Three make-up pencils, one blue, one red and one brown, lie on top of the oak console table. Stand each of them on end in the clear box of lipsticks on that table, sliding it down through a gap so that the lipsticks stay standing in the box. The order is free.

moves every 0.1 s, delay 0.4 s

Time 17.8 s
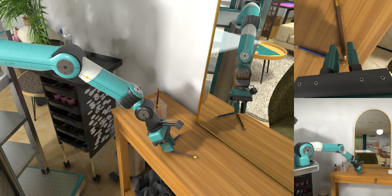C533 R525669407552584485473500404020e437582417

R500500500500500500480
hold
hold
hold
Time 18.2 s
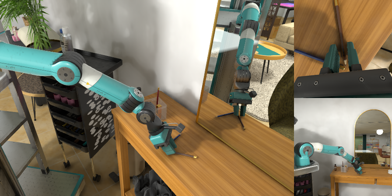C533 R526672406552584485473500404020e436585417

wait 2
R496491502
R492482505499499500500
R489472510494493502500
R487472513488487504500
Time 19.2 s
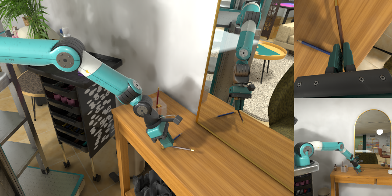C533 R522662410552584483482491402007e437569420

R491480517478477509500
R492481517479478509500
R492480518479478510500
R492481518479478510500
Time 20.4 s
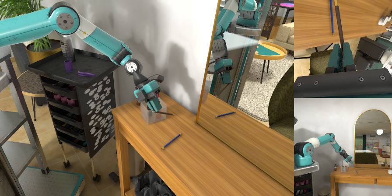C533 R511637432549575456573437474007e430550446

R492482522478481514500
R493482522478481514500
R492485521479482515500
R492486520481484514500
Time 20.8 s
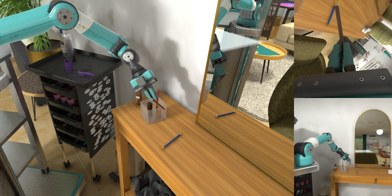C533 R507629440550569448586451516007e426549454

R493493519485488511500
R494500517490493507500
R497503510495497504500
R499501503499499501500
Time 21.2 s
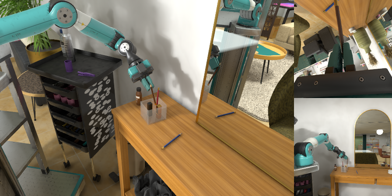C533 R504622449551563441584478549007e422551462

hold
hold
R500508500
R500517500
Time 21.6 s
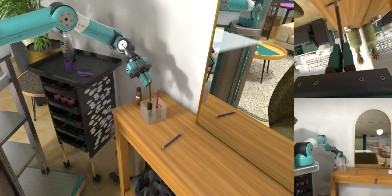C533 R502622454550561438582489557007e420555465

R500528500
R500534500
R500538500
R500535500
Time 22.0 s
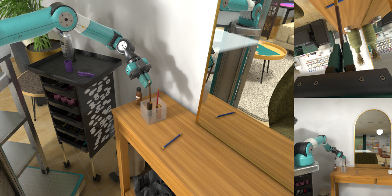C533 R502626454551561439582489556007e421557466

R500528500
R500520500
R500515501
R500512500500499500521
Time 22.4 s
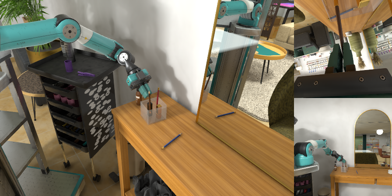C533 R502640454551561439582489556007e422570466

R500506500
R500502500
hold
hold
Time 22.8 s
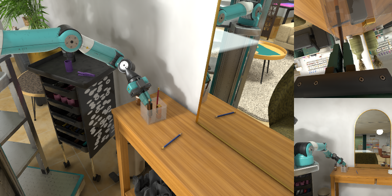C533 R502647454551561439582489557021e422577466

hold
R496493504
R491486508501501500500
R489476507506503498500
R489472499513505497500
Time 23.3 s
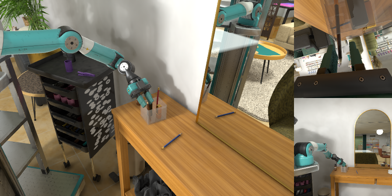C533 R502648454551561439581489557028e422577466

R495475485520509496500
R501485473525512496500
R506495467527514496500
R508499467528514496500
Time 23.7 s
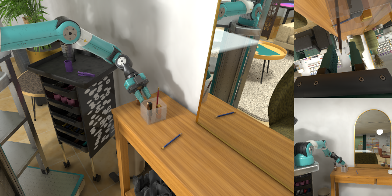C533 R498639456551565443583482553028e421561466

R509504468527514497500
R510504468527516497500
R510506471526516498500
R510507471525516498500
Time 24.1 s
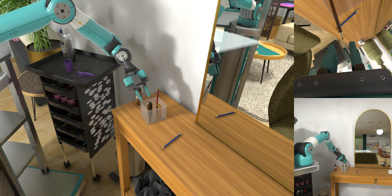C533 R500636444546580461589462526028e425543451

R510508471525516499500
R510510471526517499503
R510512472526517500500
R510513474526516500500
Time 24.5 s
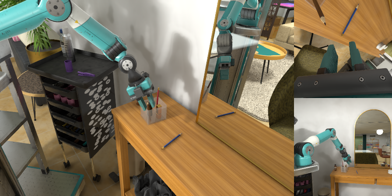C533 R504638431542589483589456488028e429538433

R510514475525516501500
R511516476526517502500
R511519479525516502500
R510520483523514502500
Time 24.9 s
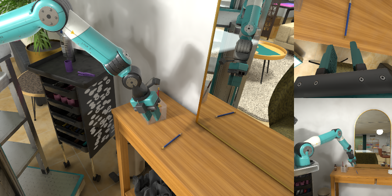C533 R509643419541591508582467452031e433543415

R509520490517510501500
R507519496510506501500
R504513499505503501500
hold
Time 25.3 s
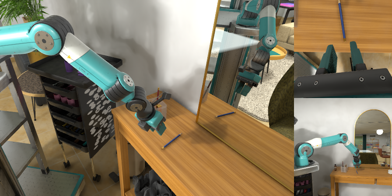C533 R514650411542586530568492427031e435557399

hold
hold
R504510506498500502500
R508521512496501504500
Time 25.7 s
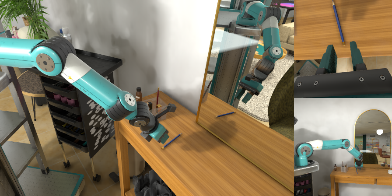C533 R515656409543583536563501423031e435566396

R511530514496501504500
R511531511497501503500
R508528508498501502500
R506519505
R504510502
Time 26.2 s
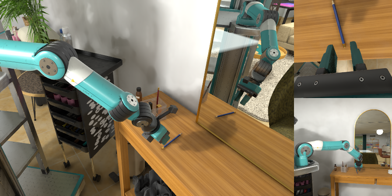C533 R518661413540586532563500422031e436576400

hold
hold
R500500500500500500469
hold
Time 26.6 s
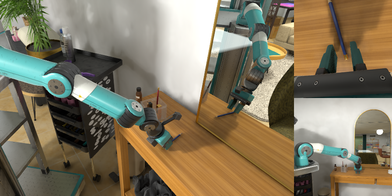C533 R521672415538588530562500422031e434593403

hold
hold
hold
hold
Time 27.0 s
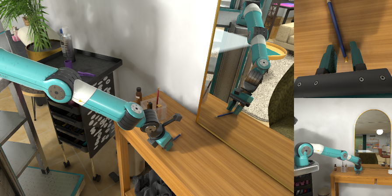C533 R521672416538587530562500422016e434593403

R500490501
R499479502499499499500
R497465507495496498500
R494459511489493497500
R492456516482488496500
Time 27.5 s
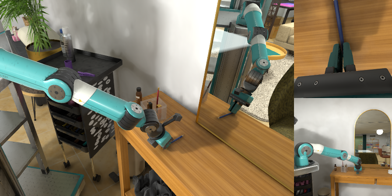C533 R521672416538587530562500422007e434591403

R490461518477484495500
R489465521474482495500
R488469522473482496500
R488471523473481497500
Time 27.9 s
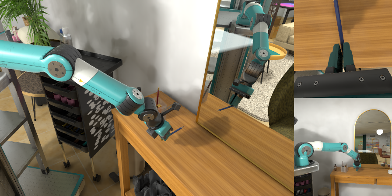C533 R519657419540589524567489427007e437564409

R488474523473482498500
R489476524473482498500
R488477526473482498500
R488478525473482499500
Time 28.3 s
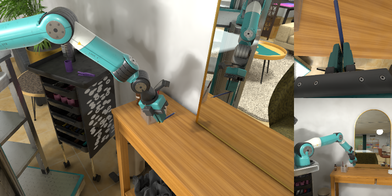C533 R514642428543590501581461456007e433545425

R488479526473483500500
R488481526472483500500
R488482526472484500500
R488482527472484500500
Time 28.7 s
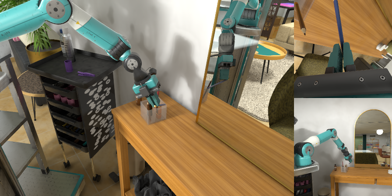C533 R509632437549584479586449497007e427538440

R488484527472485501500
R488487527471486501500
R488488528471487501500
R488491529471487501500
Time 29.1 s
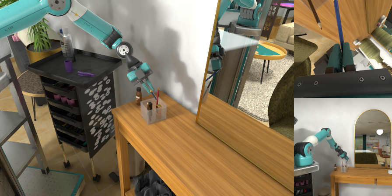C533 R504624448557572460581456538007e421538456

R489496527473489501500
R491506521480492500500
R493513515488495500500
R497511507494498500500
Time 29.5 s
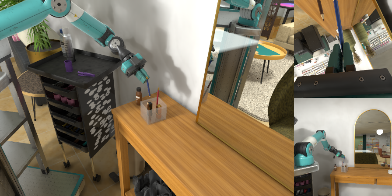C533 R499618460566553447571480568007e415546469

hold
hold
hold
R500508500
